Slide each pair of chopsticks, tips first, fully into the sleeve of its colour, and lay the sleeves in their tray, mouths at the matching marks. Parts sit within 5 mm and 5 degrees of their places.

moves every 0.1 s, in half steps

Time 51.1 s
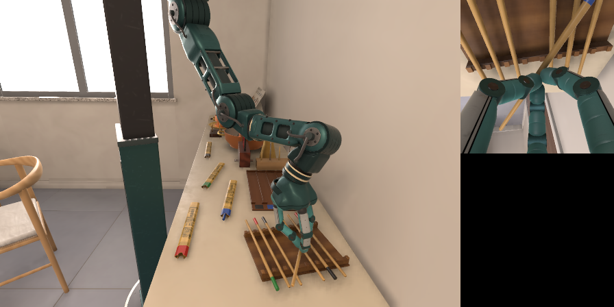C520 R541597365520595477587472460002t500497650i511506654m489506654e504532423

R485502476500562479500
R480502480503562482500
R480502483506562482500
R478502487507562484500
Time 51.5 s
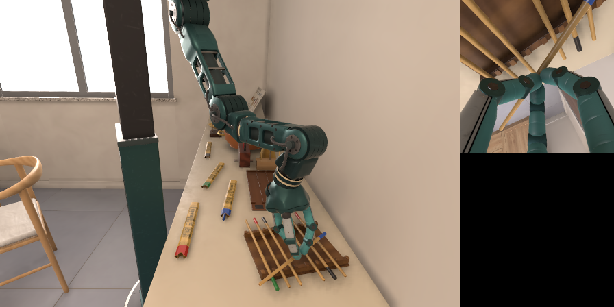C520 R537597361521593470556464426002t500497650i511506654m489506654e500532420

R477502491507562484500
R472502495510562484500
R470502499511562485500
R467502502515562487500
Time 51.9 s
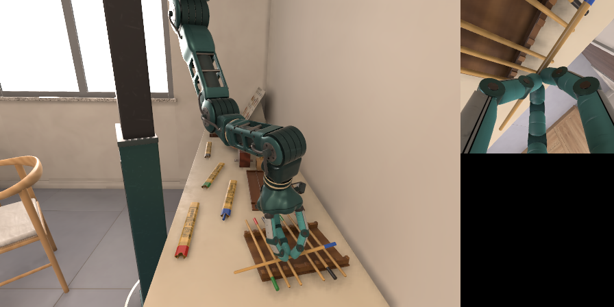C520 R531597360517593468514466407002t500497650i511506654m489506654e494535420

R466504506516562488500
R462502508516560488500
R461502515518560490500
R456500519519562492500
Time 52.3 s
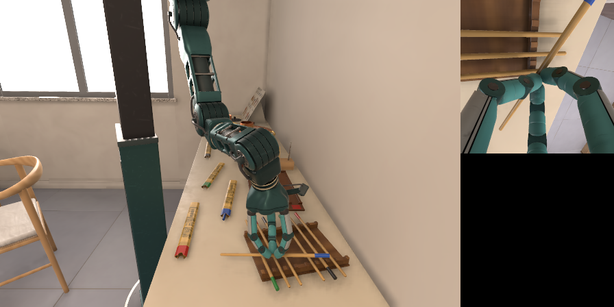C520 R523598363511596474470479407002t500497650i511506654m489506654e487538422

R454500523520562493500
R450502527522560495500
R448502531523560496500
R445504537523562499500
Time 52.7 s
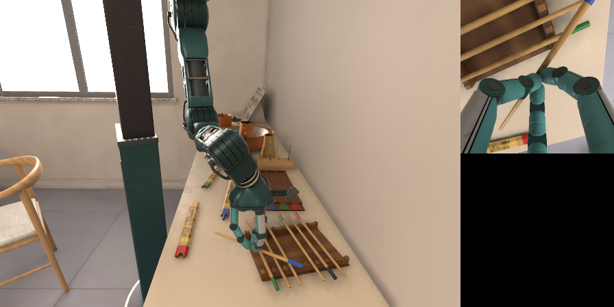C520 R513598369506599486432494427002t500497650i511506654m489506654e480542427

R445504537523562502500
R448508534520562502500
R454510526514562501500
R461516515508564503500
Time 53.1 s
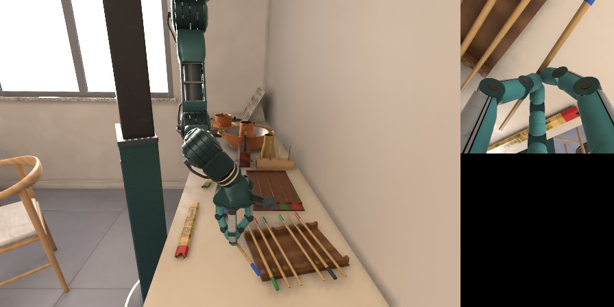C520 R502600376502600497407500464002t500497650i511506654m489506654e474547435

R466518506504564502500
R472520501501562502500
R475520498500554500500
R482526497498538501500
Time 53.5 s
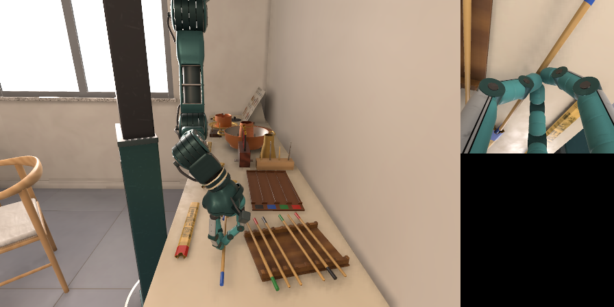C520 R496604376500600498400500506002t500497650i511506654m489506654e471549443

R490530498498522501500
R497522500498510501500
hold
hold
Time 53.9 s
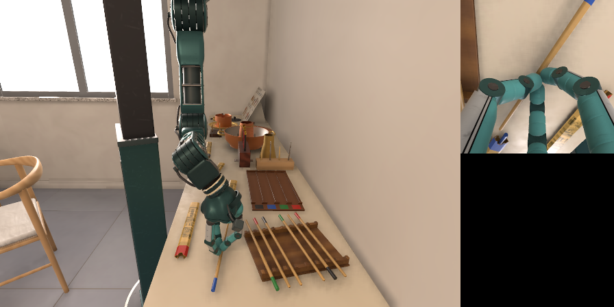C520 R496608376499600497401500512002t500497650i511506654m489506654e471550445

R500500500
R500502503
R495508512502500499500
R492512525503500497500
R493510529
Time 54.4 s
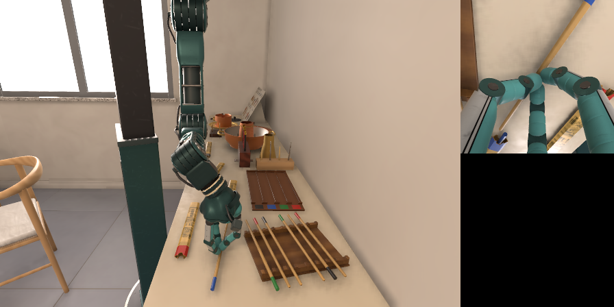C520 R495609378500600498401500512002t500497650i511506654m489506654e471551447

R498506528
R498502523
R496500520
R495500515
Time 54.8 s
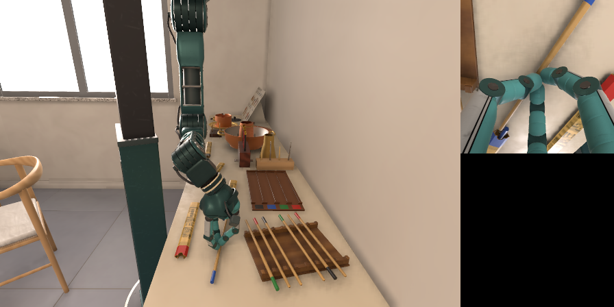C520 R494610383500600499401501512002t500497650i511506654m489506654e470551452

R496500517
R499500517
R500500516
R503502519
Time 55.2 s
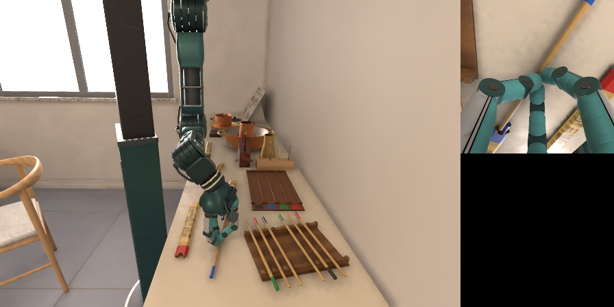C520 R494610387500600499401501512002t500497650i511506654m489506654e470552455

R504502523
R504500526
R502500527
R502500517
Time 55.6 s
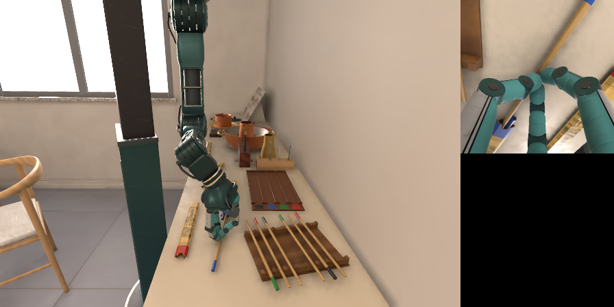C520 R495610392500600499401501512002t500497650i511506654m489506654e469552460

R501500507
hold
R500500500
Rt500513492i493496496m507496496
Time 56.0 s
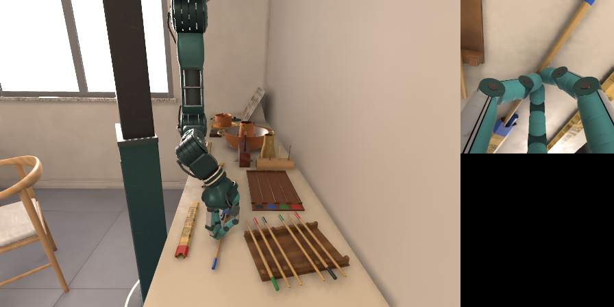C520 R495610393500600499401501512002t500497650i511506654m489506654e469553461

Rt500504498i498499499m502499499
Rt500499500i501500500m499500500
Rt500499500i501501500m499501500
Rt500498500i502501500m498501500
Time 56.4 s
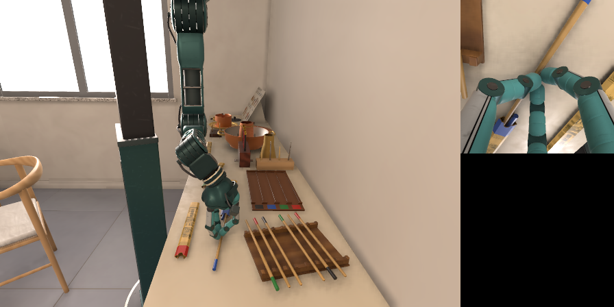C520 R495610393500600499401501512004t500496650i512507654m489507654e469553461

Rt500491501i505503499m495503499
Rt500485502i508505499m492505499
Rt500486502i506504499m493504499
Rt500491501m496502499
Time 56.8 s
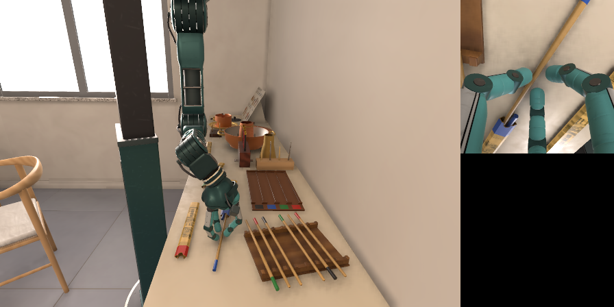C520 R495610393500600499401501512023t500482652i518510653m482510653e469553461

hold
hold
hold
hold
R500482482500496500500t500494500i504503500m495503500
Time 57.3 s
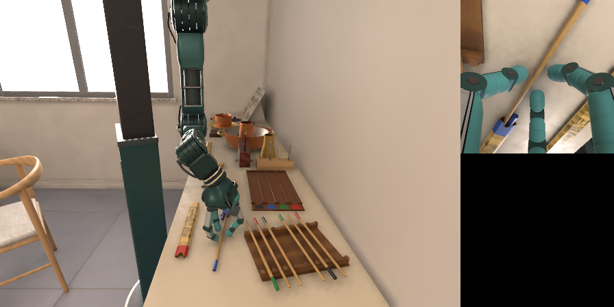C520 R495610393500600499401500512028t500478652i520511653m481511653e469553461

R499466459500488500500t500489500i509505500m491505500
R496470427501470502500t500486500i512507500m488507500
R493488406503454500500
R493506409503444500500
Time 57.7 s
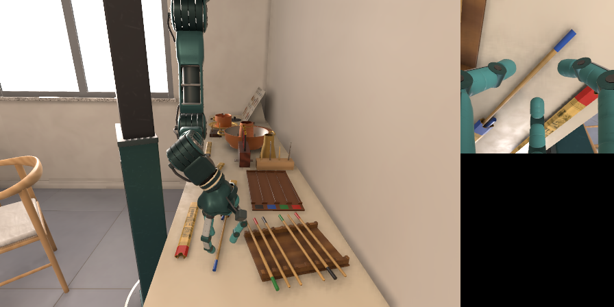C520 R494605379500600499400500493053t500464652i530517653m470517653e471550444

R494520429501444502500
R495528457500458500500
R497526479500476500500
R498518501500490500500
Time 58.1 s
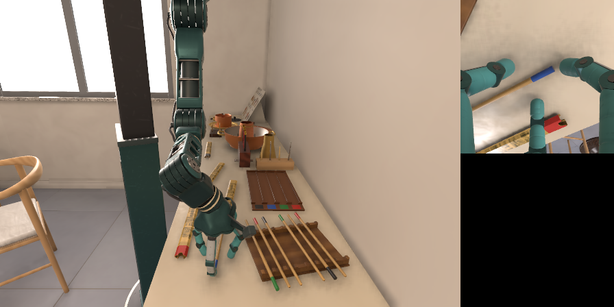C520 R493611368500600500407500462057t500463652i532519653m468518653e471543427

R500510516
R502506530
R504502539
R507500560
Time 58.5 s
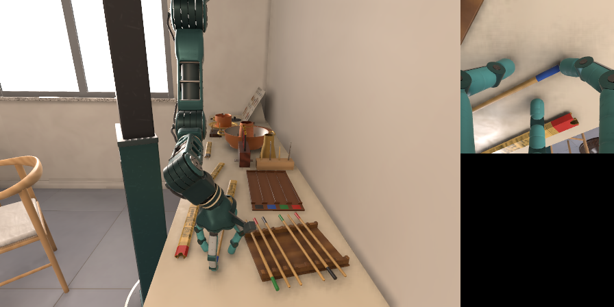C520 R493612375500600500408500462057t500463652i532519653m468519653e471546432

R510500579
R510500592
R510500592
R508502593
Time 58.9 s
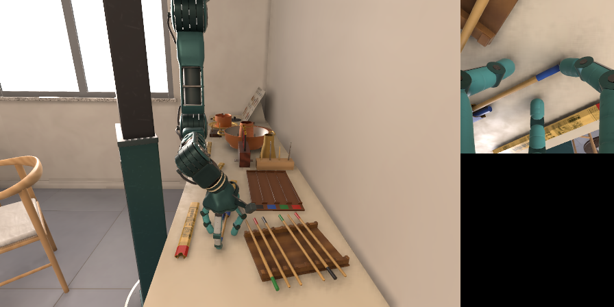C520 R495612394500600500408500462057t500463652i532519653m468519653e471551450

R510502592
R508502586
R505500580
R503500568
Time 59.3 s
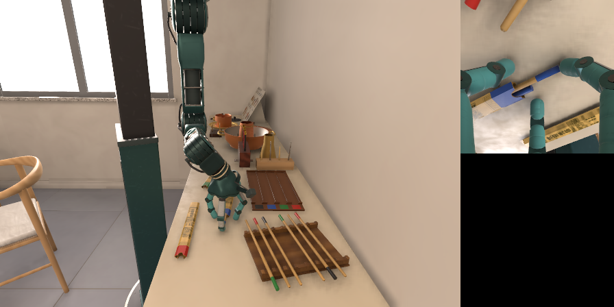C520 R497612411500600500408500462057t500463652i532519653m468519653e468553467

R503500558
R502498548
R504498541
R505500533
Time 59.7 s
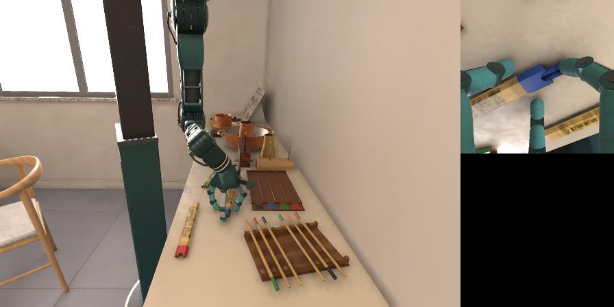C520 R498611420500600500408500462057t500463652i532519653m468519653e466552478

R503502529
R504502526
R503502521
R502500514
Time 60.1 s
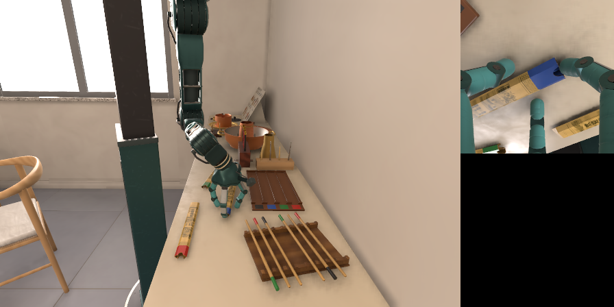C520 R498612426500600500408500462057t500463652i532519653m468519653e464551482

R500498503
R499494493
R497488484
R498480483
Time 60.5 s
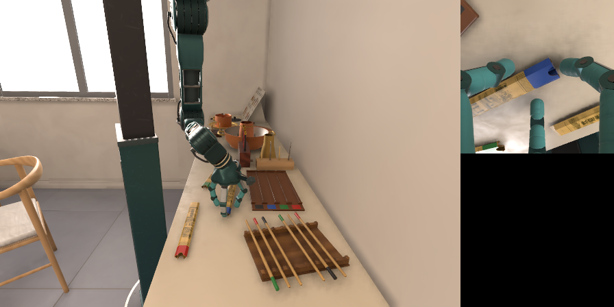C520 R498610424500600500408500462057t500463652i532519653m468519653e464551482

R498478486
R499486493
hold
hold
hold
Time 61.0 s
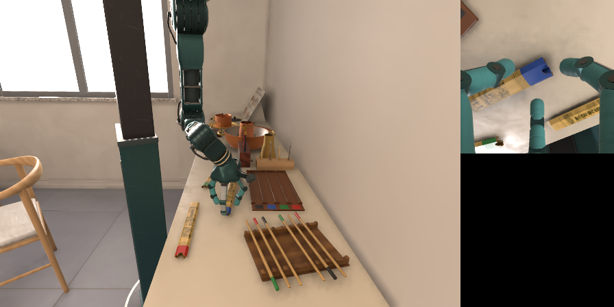C520 R498608423500600500408500462057t500463652i532519653m468519653e465551480

R500484500
R500468500
R500462500
R500468500
